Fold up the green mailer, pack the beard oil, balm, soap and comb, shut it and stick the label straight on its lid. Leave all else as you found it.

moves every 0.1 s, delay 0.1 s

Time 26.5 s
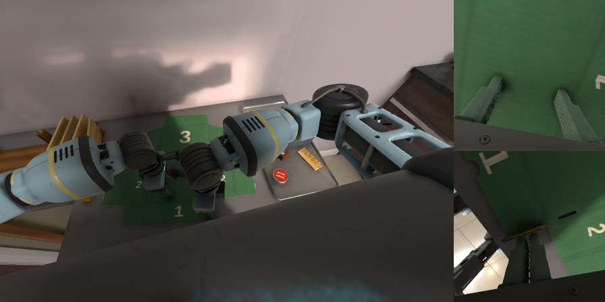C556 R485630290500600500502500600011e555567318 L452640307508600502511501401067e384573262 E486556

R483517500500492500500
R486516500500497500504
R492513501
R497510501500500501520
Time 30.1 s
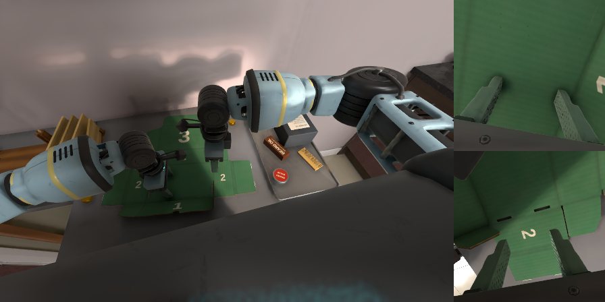C556 R491619320496600495499505600044e570557320 L452640307508600502512501401067e384573262 E486556

R522513525503515497500e514499498
R520519526503515497484
R516528527502515498500
R514537527500516498495
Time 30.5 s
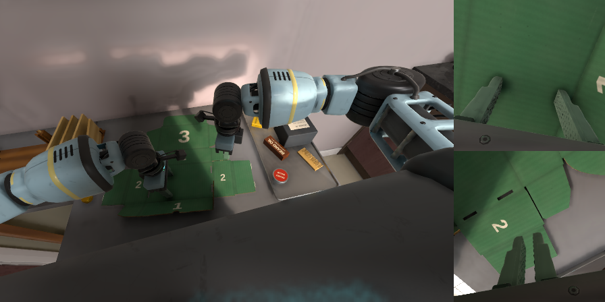C556 R501624330500600500522500598005e576557319 L452640307508600502512501401067e384573262 E486556

R510535521500512499500
R505528513501507499500
R501521506
R500515503500501500500
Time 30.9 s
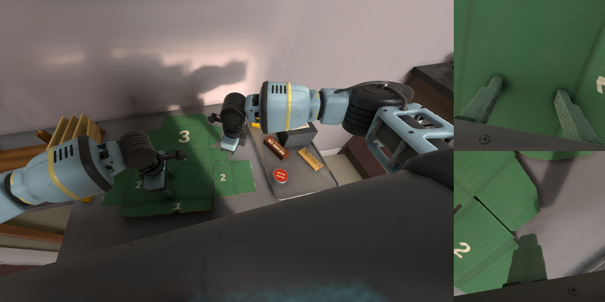C556 R506638338502600500539499592000e576564317 L452640307508600502512501401067e384573262 E486556

R500508501
R500505501
hold
hold
R495503503
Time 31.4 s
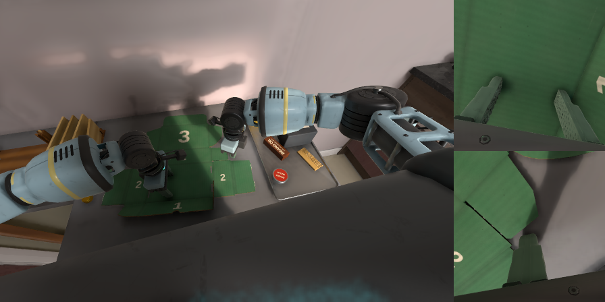C556 R506641339501600501540499592000e575566317 L452640308508600502512501401067e384573262 E486556

R491502505500499500500
R490501505500498500500
R492501503500499500500
R494498502
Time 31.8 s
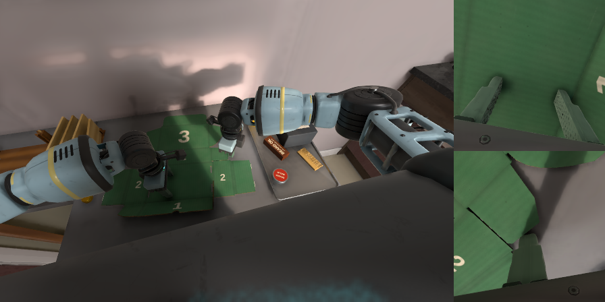C556 R504641340502600500538499592000e573566318 L452640308508600502512501401067e384573262 E486556

R494494502e498493502
R493488502
R492484501
R490481500
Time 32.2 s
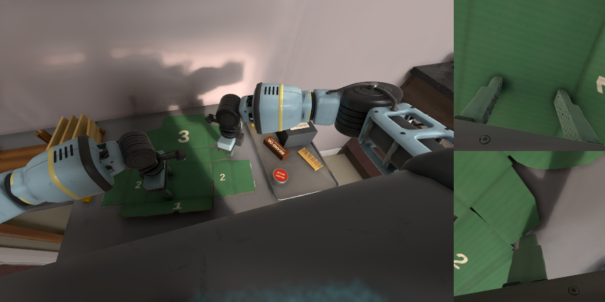C556 R503638340503600500539499592000e572564318 L452640307508600502513501401067e384573262 E486556

R487480500500499501500
R483483499500495501500
R480486499500491501500
R477491498499489502500
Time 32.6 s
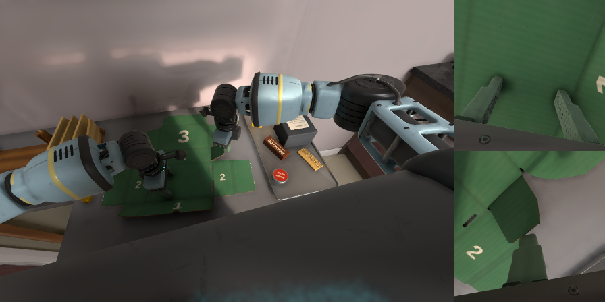C556 R498629340503600501534498594000e568560320 L452640308508600502513501401067e384573262 E486556

R474496498499488502500
R474500498500487501500
R475503498500487501510
R477507499500487501507
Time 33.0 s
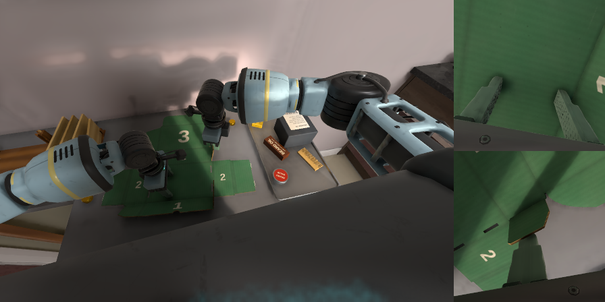C556 R489627339501600500519500598000e562560320 L452640307508600502513501401067e384573262 E486556

R478509499500486501511e478502498
R479512499500485500500e478503497
R480515499500487500514e480506496
R483518499500492501500
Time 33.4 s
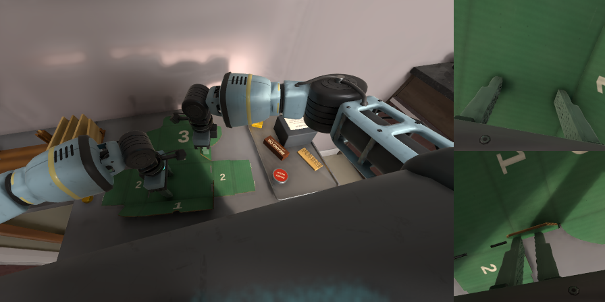C556 R480631338500600500498500600015e552561319 L452640308508600502513501401067e384573262 E486556

R487516500500497501505
R492513501
R496510501500500500520
R500504502501500501500
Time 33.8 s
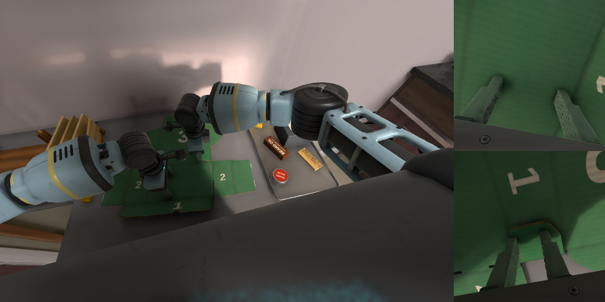C556 R474637337500600500490500600028e546565317 L452640307508600502513501401067e384573262 E486556

R503498502502500502526
R504494503503501503500
R504494503503501503526
R504495502502500502500
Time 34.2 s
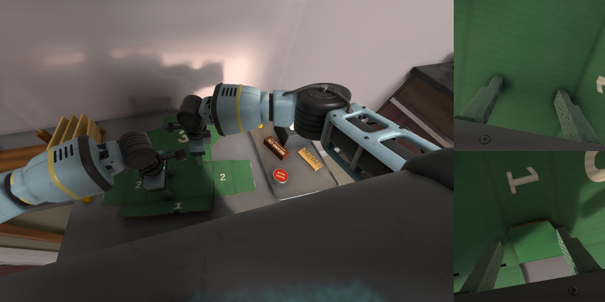C556 R475636338497600503491496599068e549565317 L452640308508600502513501401067e384573262 E486556

R507496502502500502507
R516496504
R525495504
R520495497
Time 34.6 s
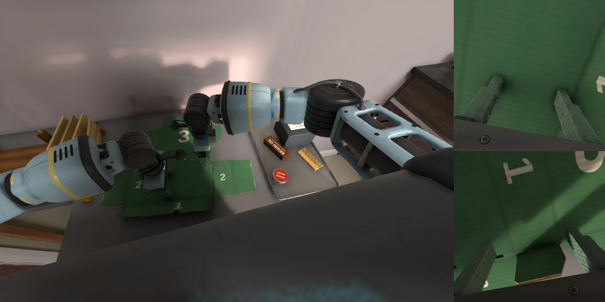C556 R481634339494600507491493599089e559563319 L452640307508600502513501401067e384573262 E486556

R511494489e514493502
R504489485
R502485483499500500504
R501485479496499499500
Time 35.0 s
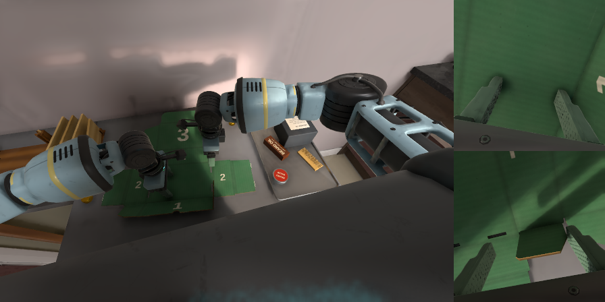C556 R485630335494600508491492599090e563560319 L452640307508600502513501401067e384573262 E486556

R501486476493499499509
R502488474489500499500
R503492472487500498506
R502497470485499498500
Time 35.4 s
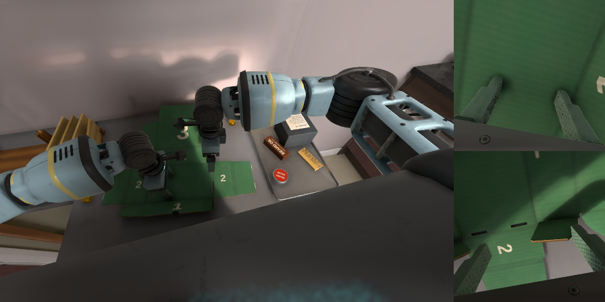C556 R486622327494600501491499600102e565558320 L452640307508600502512501401067e384573262 E486556

R502499470484499498500
R503505471486499498500e500507499
R503510474488499498500e500508499
R503514477490500498500
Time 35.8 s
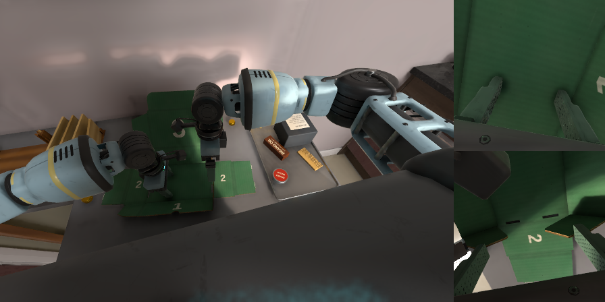C556 R487619315496599485490515598108e565558320 L452640307508600502512501401067e384573262 E486556

R503517480493500499500
R502518488499500500503
R501516497504500500500
R500515505
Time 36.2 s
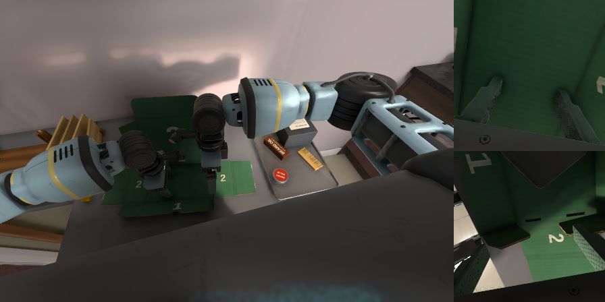C556 R487621307495599484489516598108e566560320 L452640308508600502512501401067e384573262 E486556

R500514510498501499485
R500514513495501499500
R500513512494500498482
R500514513
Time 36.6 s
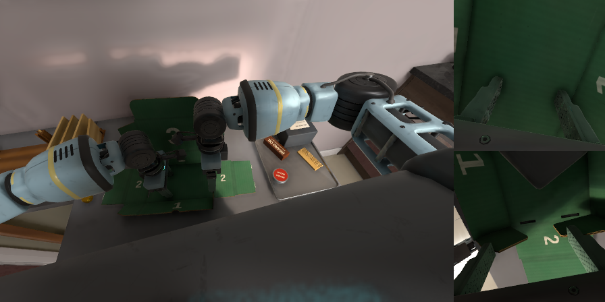C556 R487622310495599485490514598083e566560320 L452640308509600502512501401067e384573262 E486556

R499514511499500499487
R499515513503500500500
R500515511507500500489
R500517512514501501500
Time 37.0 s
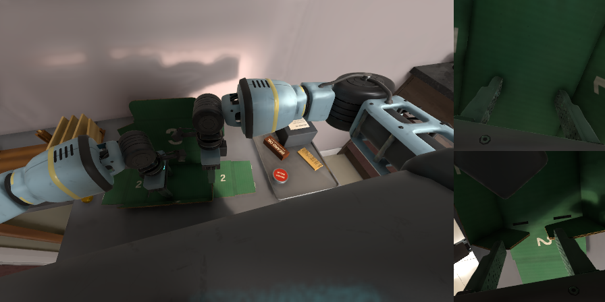C556 R487623313495599489490511599054e565560320 L452640308509600502512501401067e384573262 E486556

R500516510518501501490
R501517506512500501500e499500500
R501514503504500500500
hold
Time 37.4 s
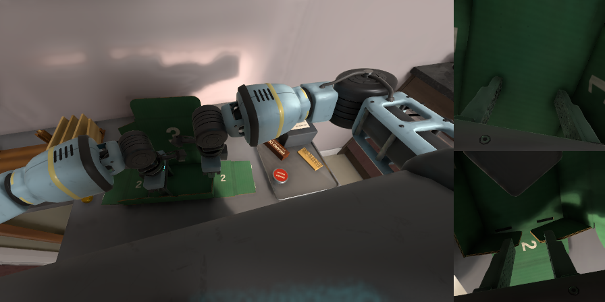C556 R487624316493599510491490599038e566558320 L452640308509600502512501401067e384573262 E486556

R501513501
hold
hold
R501516499493500499500 L500500499500501500500
R501519498489500498484 L496486499500502499505
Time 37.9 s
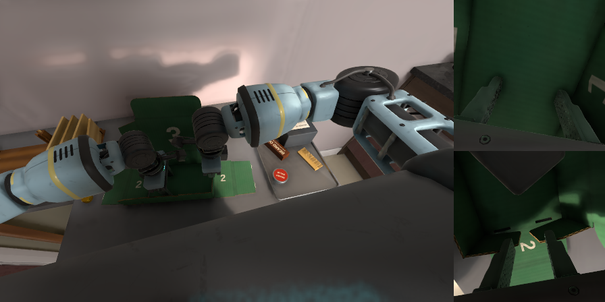C556 R487624315493600507491492599037e566558320 L452639307508600501511500401068e384573262 E486556

R501519499492500498500 L481478499506502497500e477484482
R501517500496500499500 L463478497511501495507
L453483495513500494500
L450487496514500493511
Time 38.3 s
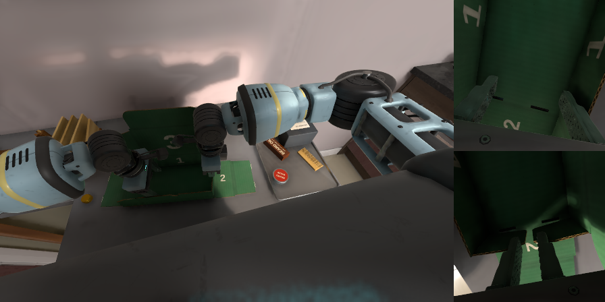C556 R487626315494600500490499600020e566559320 L439630306514598515510513401079e371567248 E486556

L452490505515500493500
L457493514515499494500
L472500526511499497500
L488508530505499499497
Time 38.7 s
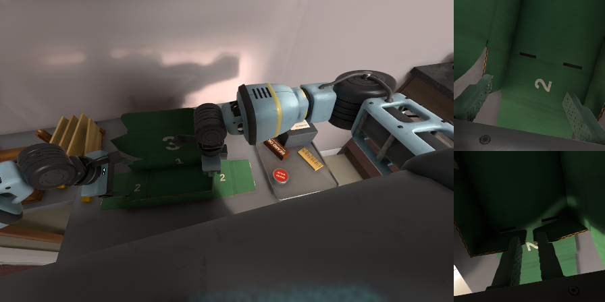C556 R487626315494600500490499600020e566559320 L422627309522592533513531406090e363563232 E486556

L500515516500500501500
L505519494496500501481
L510513483493500501500e502501504
L514505484492501502475
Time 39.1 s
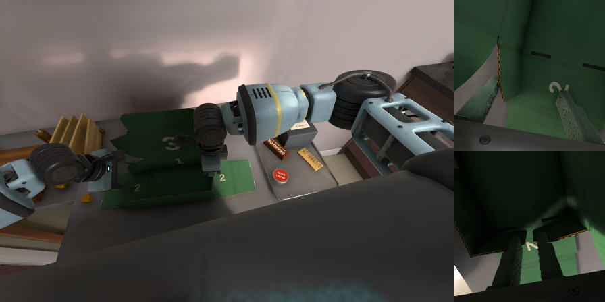C556 R487626315494600500490499600020e566559320 L423633312521593531513529405068e364565234 E486556

L521501489492501502500
L526502493493500501494
L529502499495500501500
L530503503498501501515
